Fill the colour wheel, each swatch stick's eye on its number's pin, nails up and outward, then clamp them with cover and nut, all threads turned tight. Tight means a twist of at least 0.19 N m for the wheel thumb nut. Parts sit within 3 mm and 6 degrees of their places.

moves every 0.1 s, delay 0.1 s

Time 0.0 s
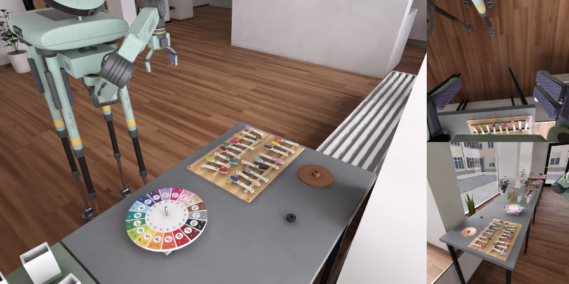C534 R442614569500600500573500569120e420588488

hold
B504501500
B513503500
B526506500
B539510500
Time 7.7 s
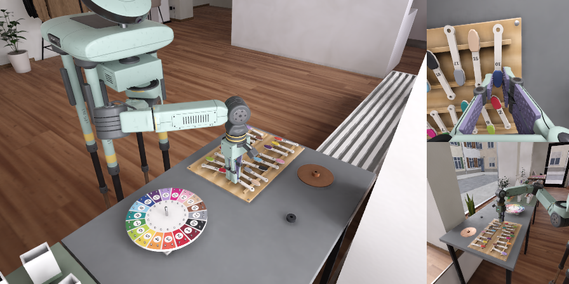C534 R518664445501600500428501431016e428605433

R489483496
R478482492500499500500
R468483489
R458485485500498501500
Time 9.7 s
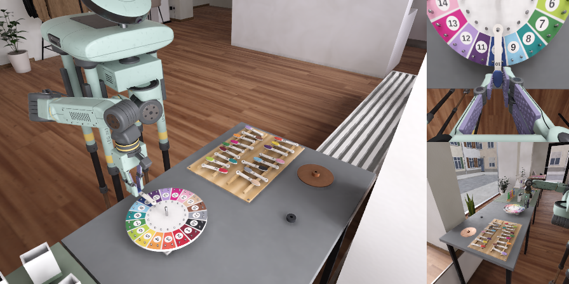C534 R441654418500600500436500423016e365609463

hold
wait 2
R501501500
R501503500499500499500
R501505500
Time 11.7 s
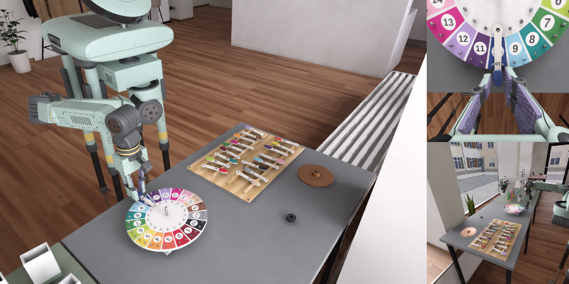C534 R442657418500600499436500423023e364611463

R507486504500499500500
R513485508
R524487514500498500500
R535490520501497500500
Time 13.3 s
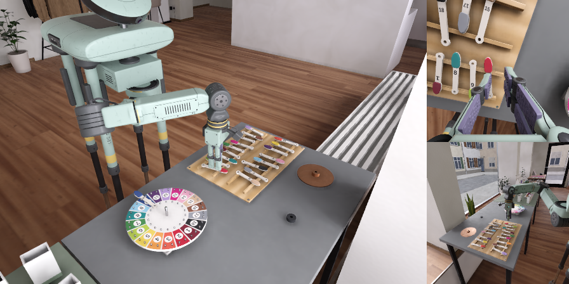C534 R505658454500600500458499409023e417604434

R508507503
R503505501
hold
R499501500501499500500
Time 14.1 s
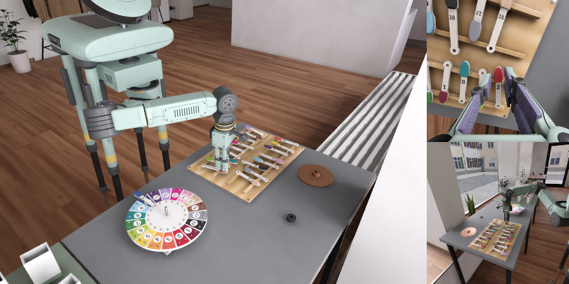C534 R509661456500600500459500409023e422605433

R500501500
R499503499
R499506499
R499508499
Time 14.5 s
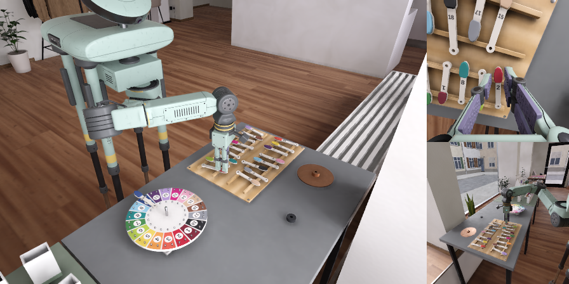C534 R509662456500600500458500409023e421606433

R500508499
R500508499
R500506500
R500504500500500500490
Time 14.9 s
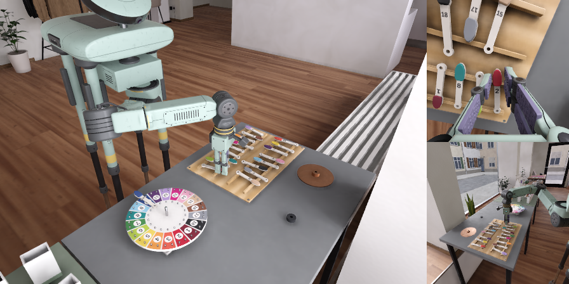C534 R509665456500600500458500409023e421607433

R500501501
hold
R500500501
hold
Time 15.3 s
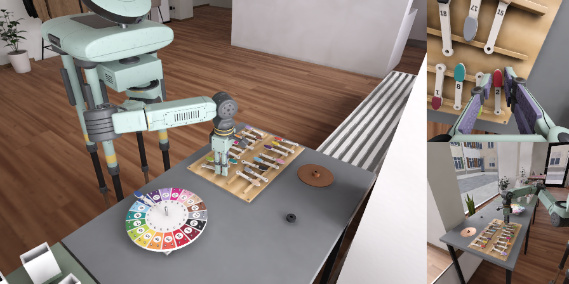C534 R509666456500600500458500409023e421607433

hold
hold
hold
hold
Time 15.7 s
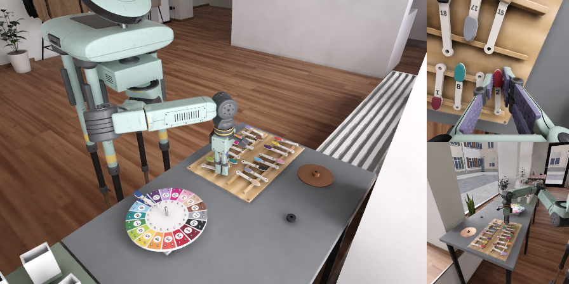C534 R509666456500600500458500409016e421607433

R500498500
R500496500
R500492500
R499489498
R498485493500501500500
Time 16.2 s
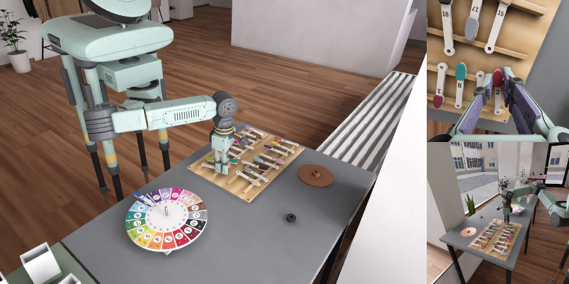C534 R509663456500600500458500409016e421606433

R496482485500502500500
R492481472500504500500
R489483461500506500500
R485485449500510500500
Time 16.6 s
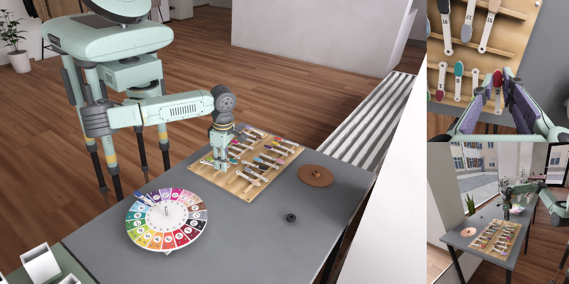C534 R507657450500600500456500410016e418604434

R483487441500512501500
R481490436500514501500
R481492434499515500500
R480492432499516500500
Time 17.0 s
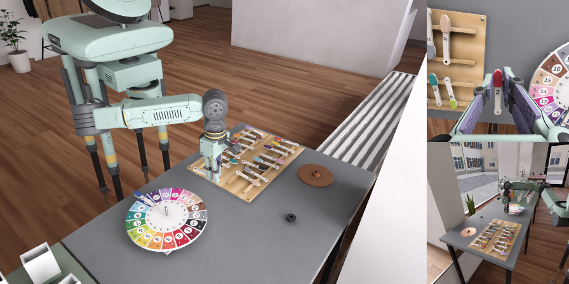C534 R501652427500600501442501418016e412605435

R481492432499516500500
R481492431499516500500
R481493433499515500500
R482496437498514500500
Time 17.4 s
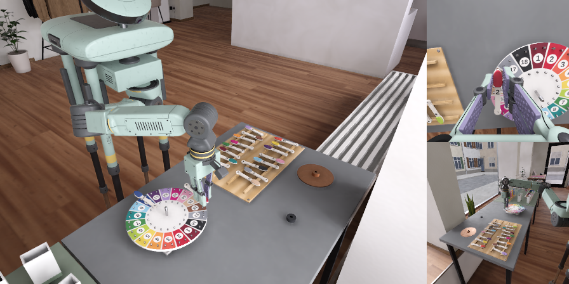C534 R493648400500600501426501433016e411605435

R484501442498512501500
R487508452499509501500
R490513461499506500500
R493515472
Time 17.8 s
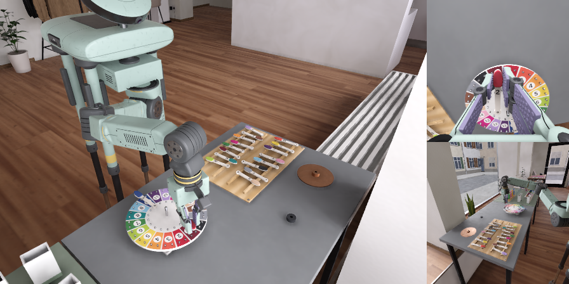C534 R486648376500600501415501447016e419607433

R497513483
R500510492
R500506498
R500503500
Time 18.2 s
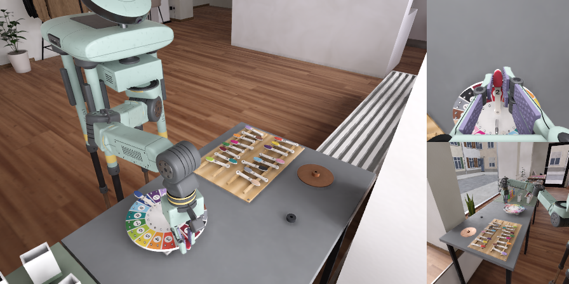C534 R484654368500600500414500449016e422610432

R500501500500501500500
hold
hold
R500501501
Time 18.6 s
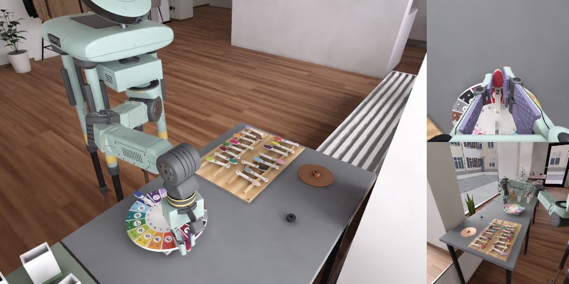C534 R484654368500600500414500450016e421611432

R500502501
R500504501
R501506501
R501507501
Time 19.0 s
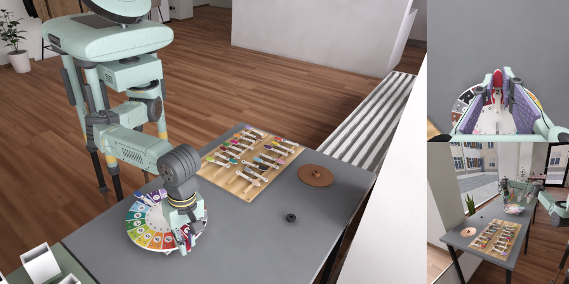C534 R484656368500600500414500450016e421611431

R500507501
R500505501
R500503500500500500510
R500501500500500501506
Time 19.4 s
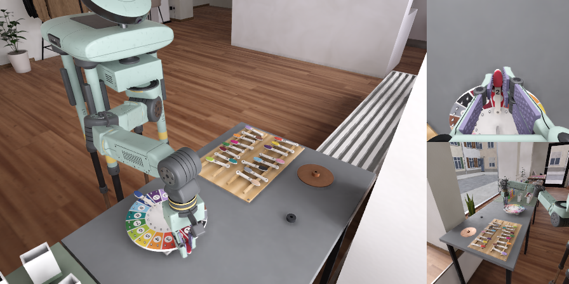C534 R484658369500600500414500450016e420612431

hold
hold
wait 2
R500499500
R500497500
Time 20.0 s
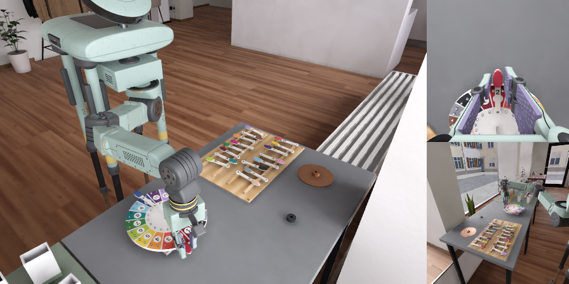C534 R484658369499600500414499450023e421612431

R500493500
R501489501
R504486506
R509485512
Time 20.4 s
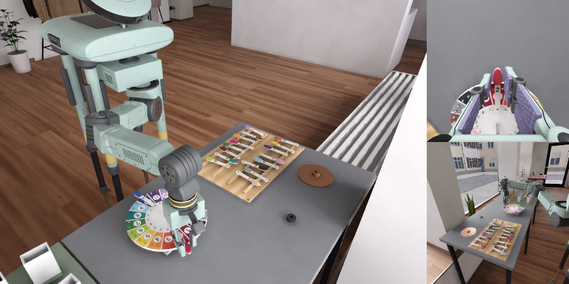C534 R484655369499600500414499450023e421611431

R516486522500498500500
R523489530500497500500
R530494540500496500500
R534499547500495499500
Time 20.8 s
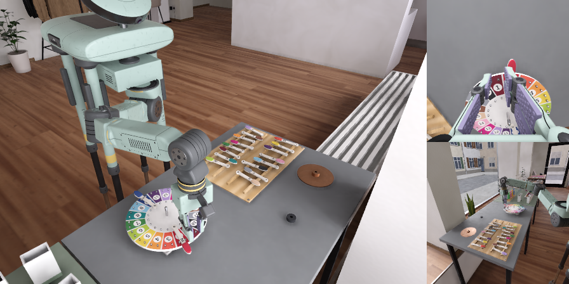C534 R490650377499600500415499448023e421607433

R537503551500494499500
R539506553501494500500
R542507556501493500500
R541507555501493500500e520502498
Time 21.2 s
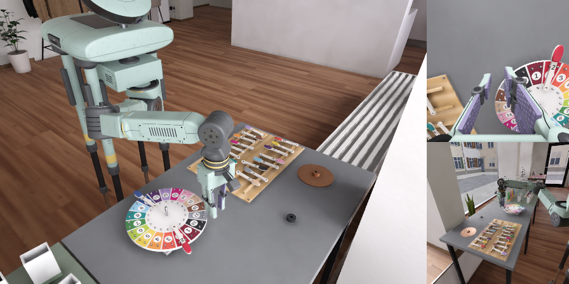C534 R504651397500600499419499441023e423605433

R540506555501493499500
R540507555501494500500
R538508551500494500500
R536509548500495500500
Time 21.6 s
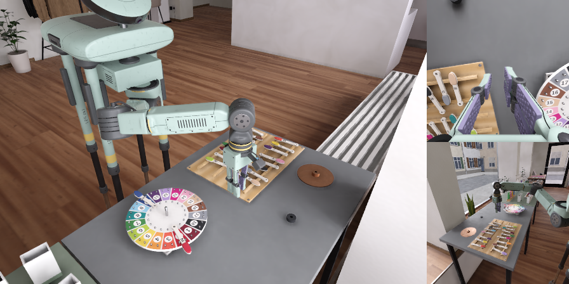C534 R521653420500600500425499434023e432605433

R530511540501496499500
R523511532
R515511521
R510510514500499500500
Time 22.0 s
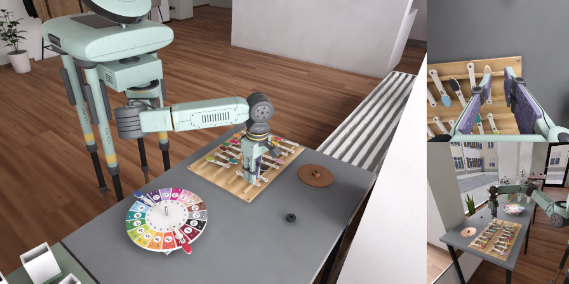C534 R534658438500600500429500430023e445606434

R505508506
R502505502
R500502500
R500501500
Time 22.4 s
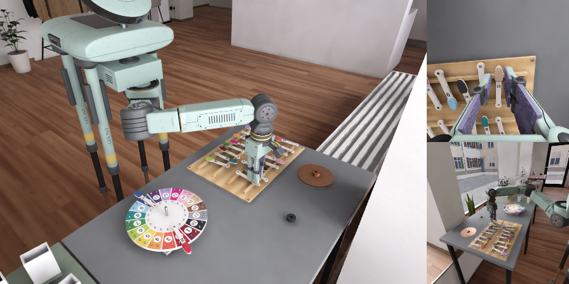C534 R536661441500600500430499429023e447607434

hold
hold
R500501499
R500503499
R499506499
